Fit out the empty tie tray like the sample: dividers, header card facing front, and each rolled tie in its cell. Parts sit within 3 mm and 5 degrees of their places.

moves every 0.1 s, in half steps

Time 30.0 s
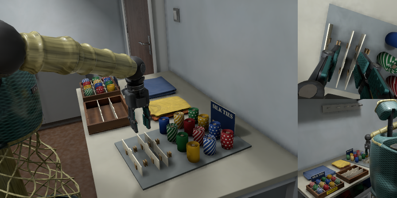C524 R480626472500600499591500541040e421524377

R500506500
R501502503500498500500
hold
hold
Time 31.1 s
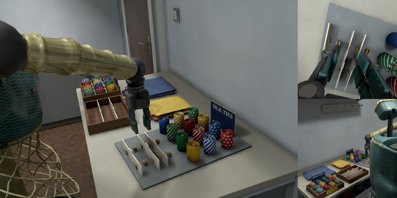C524 R480627472500600499591500542040e422524378

hold
R504508489500500500472
R510518476
R516530463
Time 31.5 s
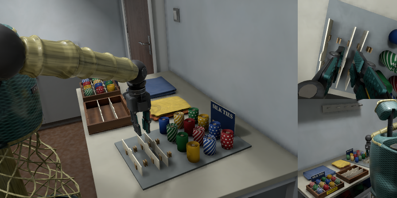C524 R482629468500600500591500542014e421525377

R519536458
R515540464
R508538479
R504536493
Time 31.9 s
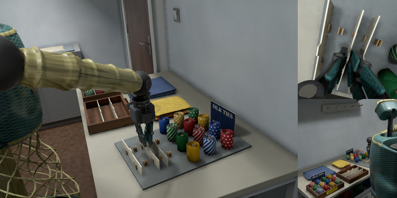C524 R485637462500600500591500542012e420530374

R501534498
R500528500
R500520500
R499512502
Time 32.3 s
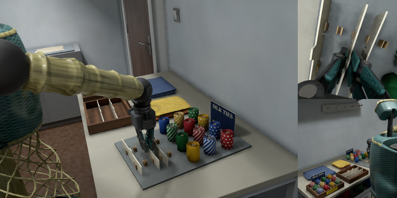C524 R485643462500600500591500542012e422532374

R499506502
hold
R500500500500500500488
hold
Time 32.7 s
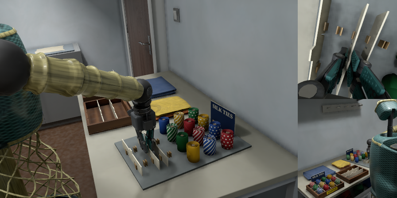C524 R485644462500600500591500542006e422532375

hold
hold
hold
hold
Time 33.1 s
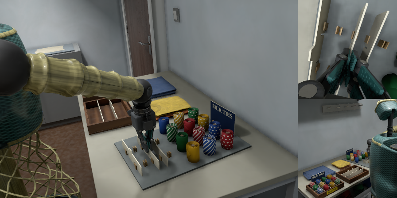C524 R485644462500600500591500542002e422533375

hold
hold
hold
hold
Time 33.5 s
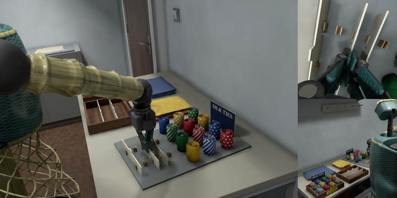C524 R485644462500600500591500542002e422532375

R499478502
R498452503
R494416513500496500500
R486394527499492502500e483460501
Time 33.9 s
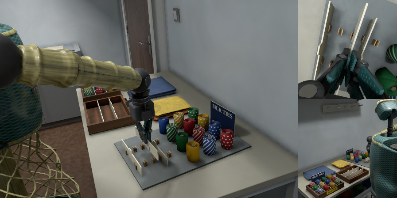C524 R484631463500600500590500544002e420528374

R470398557499480502500
R457420586499468502500
R445450607499460502500
R439474617500456504500
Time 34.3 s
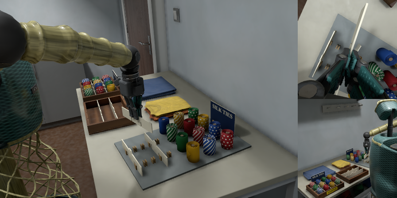C524 R476617479500600499580501561002e422519380

R436494622501456505500
R437506621502456504500
R437510621502454504500
R434510621502454504500
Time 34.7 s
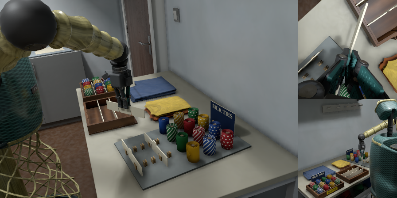C524 R460617507497600498552503586002e433515398

R434510621502454501500
R436510622503454502500e553506602
R436512622502454504500e553512606
R436512622502456504500
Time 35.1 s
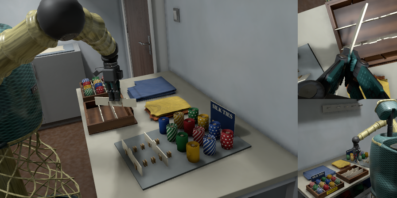C524 R447619532497600498520503598002e444515420

R434512621502456504500
R434512621503454502500
R437516616503456502500
R441520609503458502500
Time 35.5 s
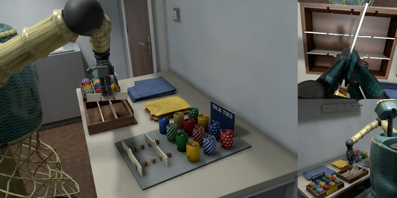C524 R433622557496600497488502599002e452518446

R451522592503466502500
R462524571503474502500
R477522542503484502500
R488522521502492501500
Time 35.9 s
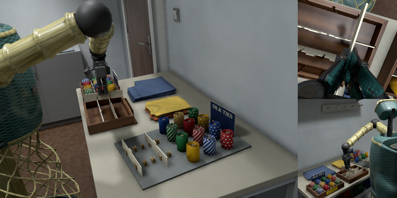C524 R426627570495600498471501596002e455523463

R495516509502496501500
R500508504
hold
hold
hold
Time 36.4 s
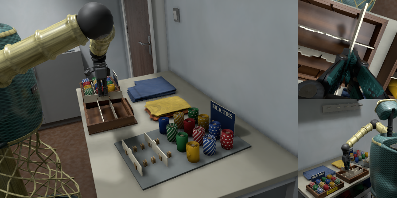C524 R426629571494600498470500595002e456525465

hold
hold
R499500497
hold
hold
R500500500
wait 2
R500504500
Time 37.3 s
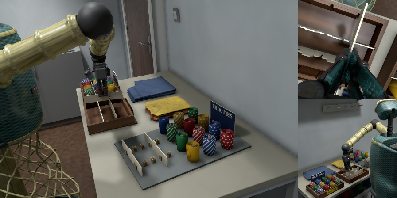C524 R426629570494600498470500595002e456525464

R500508500
R500510500
R500510500
R500510500
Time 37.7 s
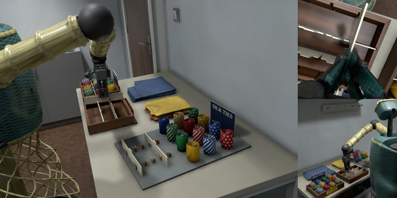C524 R426631570494600498470500595002e456526465

R500510500
R500510500
R502510501
R502510501
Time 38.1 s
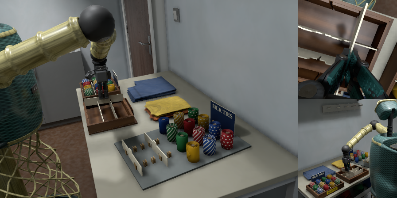C524 R426633570494600498470500595002e457527465

R502510501
R500510500501500498500
R500510500
R500508500499500497500
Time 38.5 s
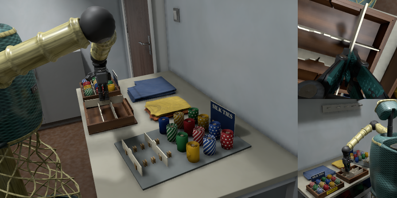C524 R427635570495600499470500595002e457528466

R500506500499500497500
R499506502502500497500
R498506499502500497500
R498506499
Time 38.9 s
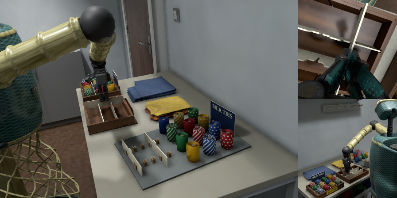C524 R426637570498600499470500596002e457528466

R497506501501500498500
R497506501500500496500
R498506499500500496500
R498508499
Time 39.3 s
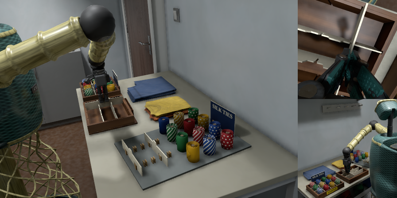C524 R426638570500600499470500595002e457527468

R500510500
R500510500
R500510500
R500510500
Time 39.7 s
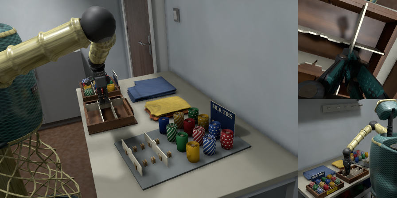C524 R426640570500600500470500595002e457528468

R500510500
R500510500
R500510500
R499510502
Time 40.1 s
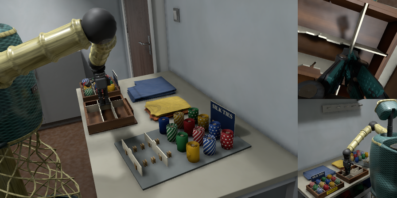C524 R426642570500600500470500596002e457530469

R499508502500500500510
R500506500500500500506
hold
hold
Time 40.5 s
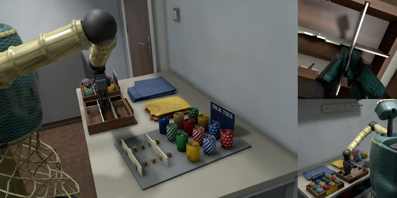C524 R426644570500600500470500596012e457530469

hold
hold
R500480500
R500454500
R502420492500504500500
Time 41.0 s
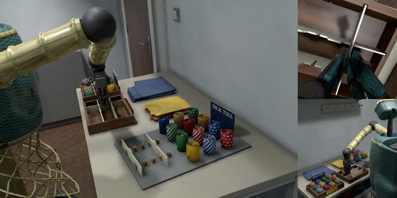C524 R426639570500600500470500596012e457528468

R508394479500510500500
R519394449500520500500
R530410420500530500500
R538442399500538500500
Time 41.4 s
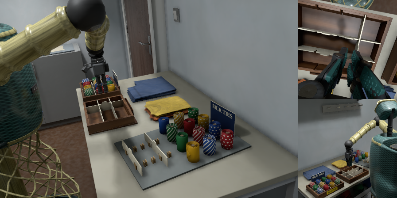C524 R429621563501600500481500598012e452515452

R542470388499544502500
R544492381499546502500
R545502380499546502528
R542508380497546501500
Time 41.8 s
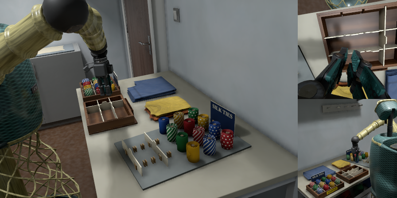C524 R439615536500600501516499599012e445512425

R544510381498546499500
R544510381498546499500
R544510381497546501500
R544510381497546501500
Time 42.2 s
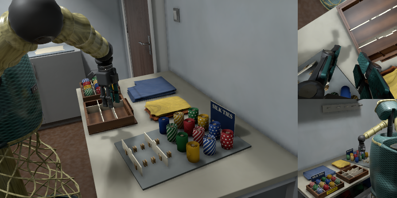C524 R448617511500600500548500588040e434513401

R544510381498546499500
R543512383498546499500e440526403
R543512383498546499500
R541516385497544501500
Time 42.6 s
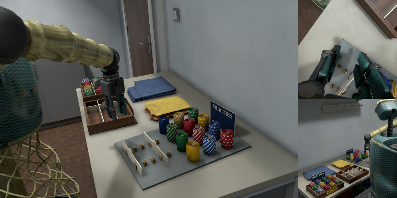C524 R457619486500600501575500566040e421519380

R539518393497542501500
R532522412498534499500
R524524433498526499500
R516522458498516499500
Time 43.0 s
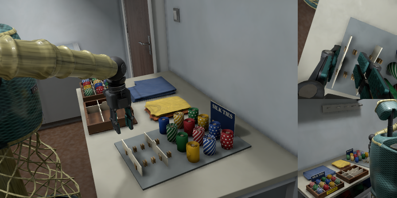C524 R463623468500600501588500547040e411524368

R508520479498510499500
R502514492
R501508498
hold
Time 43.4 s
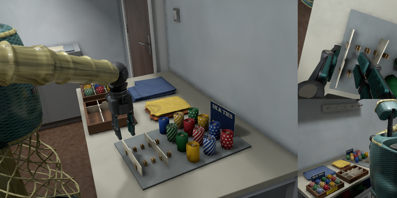C524 R465627464500600500591500541040e410525366

hold
hold
hold
R506512487499500502472
R513526471
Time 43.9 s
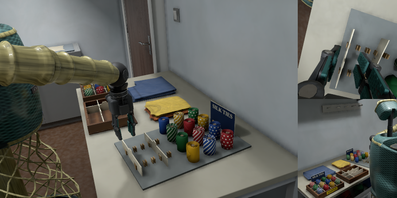C524 R465628463500600500591500541040e410526366

R518538459500500500500
R517544456
R510544471
R504542489
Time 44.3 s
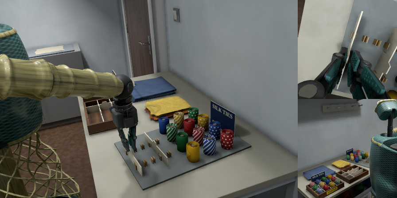C524 R469637455499600500591500541012e409531363

R503536499
R499530502e509518501
R497518501
R498510499
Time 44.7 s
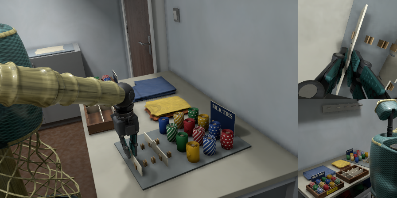C524 R469643455500600500591500541012e411534364

hold
R501500503
R501498503500500500488
hold
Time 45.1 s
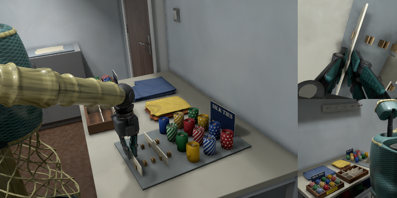C524 R469644455500600500591500541012e411534364

hold
hold
hold
hold
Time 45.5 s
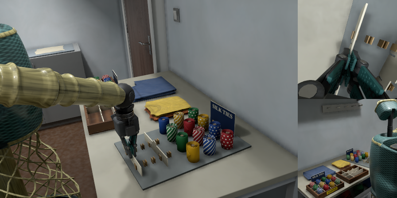C524 R469644455500600500591500541002e411534364

R499480502
R499456502
R497420510500496500500
R491398523500492500500
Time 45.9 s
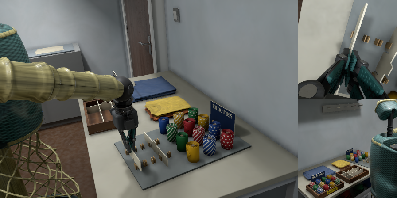C524 R469635455500600500591500542002e408531363

R481406554499478502500
R469432586498464503500
R462462606498458503500
R459482611501456503500e558476566
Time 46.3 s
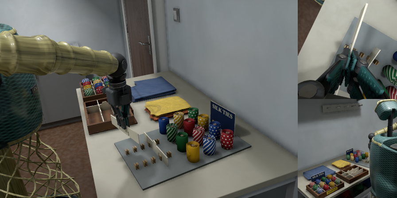C524 R463619471499600499579501562002e413520371

R457496610501456503500e562486568
R458504608501454503500
R459506611502454504500
R460506613502456504500
